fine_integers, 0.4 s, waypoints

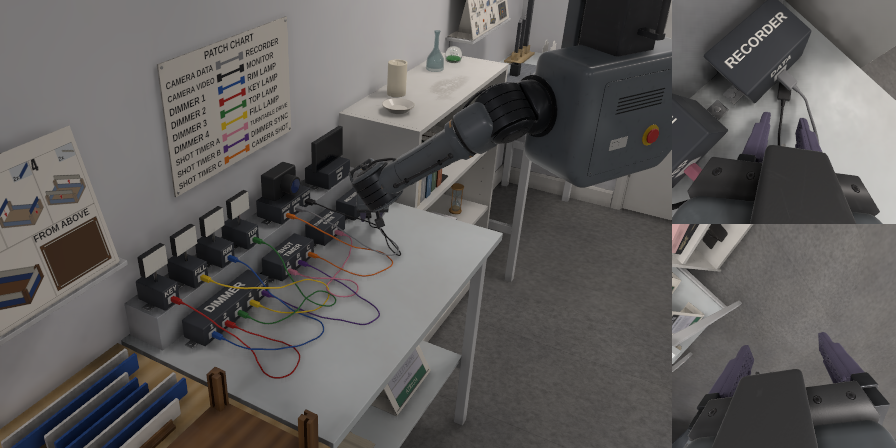R 448 -489 176, 0 0 -100, 0 -100 0, 94. L 609 219 35, 50 -25 -83, -45 -89 0, 38. Base. Camera -1008 1194 1126, 76 -40 -51, -47 -88 0
44803,-48935,17565,-31414,10,6,9400,60850,21860,3522,28038,-6743,8567,3810,0,0,0

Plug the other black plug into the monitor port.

44845,-48945,17586,-31415,11,1,9400,63474,21032,4052,28438,-5747,8693,1509,-7,-2,-1
